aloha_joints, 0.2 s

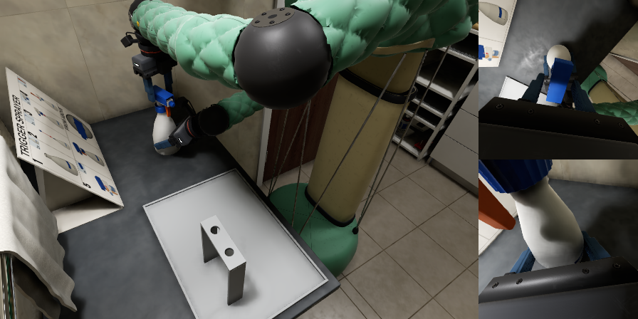R joints -7 4 -22 109 -53 -84 74, 604 -217 46, 49 -66 -56, -81 -59 -1, 82. L joints 78 8 -101 100 75 -80 21, 602 -209 217, 0 0 -100, -96 -29 0, 53. Torso joints 901. Camera 851 545 693, -42 -59 -69, -83 55 4
[1.354, 0.143, -1.765, 1.750, 1.309, -1.392, 0.373, 0.49, -0.130, 0.068, -0.380, 1.905, -0.924, -1.471, 1.286, 0.75, 0.901]

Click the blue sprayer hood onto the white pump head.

[1.354, 0.143, -1.765, 1.750, 1.308, -1.391, 0.374, 0.64, -0.130, 0.068, -0.380, 1.905, -0.925, -1.471, 1.287, 1.00, 0.901]
